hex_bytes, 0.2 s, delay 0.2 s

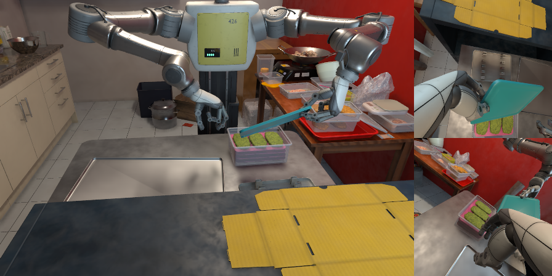R 6 460 922, 0 100 0, 99 0 10, 40, tips 14 22 134, 26 78 135, 7 79 135, -11 44 71. L 307 376 849, -74 53 41, -25 -79 56, 0, tips 18 -44 133, 28 -57 135, 7 -57 134, -11 -46 60. Base. Camera 614, 0 48 87, 100 1 0

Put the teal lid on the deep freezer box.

8008008008008008009D68008008008008008008008008008008008006C67DD94C6B38236B4FFF8008008008067E580F800800800800800800800800800
